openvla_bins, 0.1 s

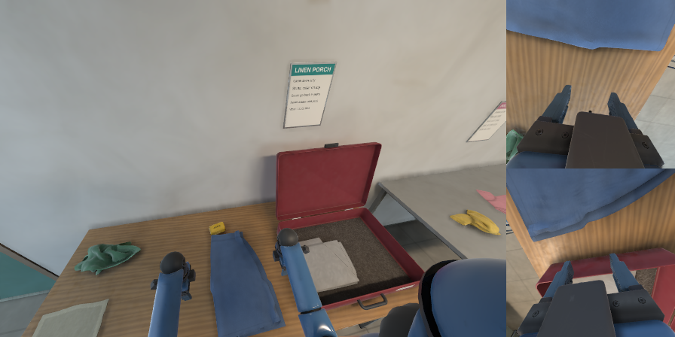R 132 443 782, 0 79 62, -21 -60 77, 70. L -276 503 719, 0 79 62, 21 60 -77, 71. Base. Head -12 38. Camera 985, 0 -79 -62

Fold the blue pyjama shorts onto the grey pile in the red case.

120 131 132 127 124 133 190 135 128 136 128 129 128 192 128 128 128 128 128
